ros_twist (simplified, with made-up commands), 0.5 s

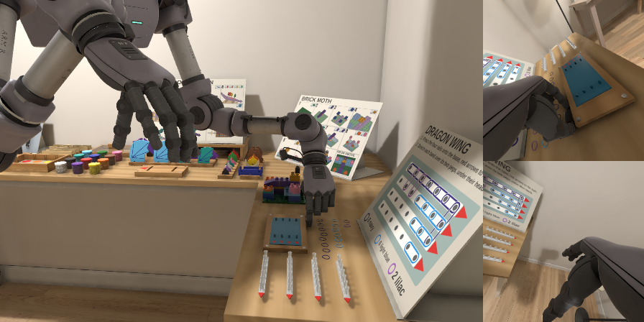R 451 -330 308, 0 0 -100, 100 0 0, 96, tips 15 -12 123, 26 105 124, 5 106 125, -16 106 122, -40 102 103. L 492 214 15, 0 1 -100, -47 88 0, 17, tips 15 -25 125, 22 -69 126, 5 -44 74, -11 -40 66, -27 -38 60. Base. Camera 797 -720 414, -46 85 -25, 88 48 -1

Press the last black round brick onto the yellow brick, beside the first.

right_twist: {linear: {x: 0.000, y: 0.000, z: 0.000}, angular: {x: 0.00, y: 0.00, z: 0.00}}
right_gripper: {position: 0.096}
right_thumb: {thumb_x: 0.000, thumb_y: 0.000, thumb_z: 0.000}
right_index: {index_x: 0.000, index_y: 0.000, index_z: 0.000}
right_middle: {middle_x: 0.000, middle_y: 0.000, middle_z: 0.000}
right_ring: {ring_x: 0.000, ring_y: 0.000, ring_z: 0.000}
right_little: {little_x: 0.000, little_y: 0.000, little_z: 0.000}
left_twist: {linear: {x: 0.000, y: 0.000, z: 0.000}, angular: {x: 0.00, y: 0.00, z: 0.00}}
left_gripper: {position: 0.000}
left_thumb: {thumb_x: 0.000, thumb_y: -0.011, thumb_z: 0.000}
left_index: {index_x: -0.001, index_y: 0.011, index_z: 0.000}
left_middle: {middle_x: 0.000, middle_y: 0.000, middle_z: 0.000}
left_ring: {ring_x: 0.000, ring_y: 0.000, ring_z: 0.000}
left_little: {little_x: 0.000, little_y: 0.000, little_z: 0.000}
cmd_vel: {linear: {x: 0.000, y: 0.000}, angular: {z: 0.000}}
